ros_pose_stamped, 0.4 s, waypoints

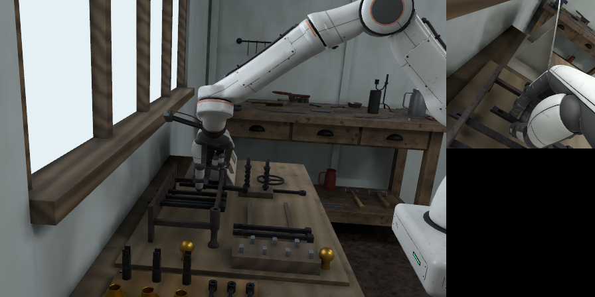R 701 -175 87, 9 1 -100, 9 -100 0, 5, tips 21 53 177, 34 79 178, 8 79 178, -14 57 85, -30 57 77. Base. Camera 476 891 481, 15 -96 -26, -98 -16 5
pose: {position: {x: 0.7009, y: -0.1755, z: 0.0869}, orientation: {x: -0.998, y: -0.046, z: -0.046, w: 0.004}}
gripper: {position: 0.0045}
thumb: {thumb_x: 0.0210, thumb_y: 0.0532, thumb_z: 0.1766}
index: {index_x: 0.0338, index_y: 0.0787, index_z: 0.1779}
middle: {middle_x: 0.0084, middle_y: 0.0793, middle_z: 0.1778}
ring: {ring_x: -0.0136, ring_y: 0.0571, ring_z: 0.0855}
little: {little_x: -0.0297, little_y: 0.0569, little_z: 0.0768}
base: {forward: 0.0000, left: 0.0000, turn_left: 0.000}

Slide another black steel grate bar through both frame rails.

pose: {position: {x: 0.7204, y: -0.1738, z: 0.0864}, orientation: {x: -0.998, y: -0.045, z: -0.045, w: 0.005}}
gripper: {position: 0.0000}
thumb: {thumb_x: 0.0232, thumb_y: 0.0741, thumb_z: 0.1690}
index: {index_x: 0.0316, index_y: 0.0689, index_z: 0.1742}
middle: {middle_x: 0.0087, middle_y: 0.0706, middle_z: 0.1730}
ring: {ring_x: -0.0145, ring_y: 0.0586, ring_z: 0.0801}
little: {little_x: -0.0301, little_y: 0.0584, little_z: 0.0727}
base: {forward: -0.0001, left: 0.0000, turn_left: 0.000}
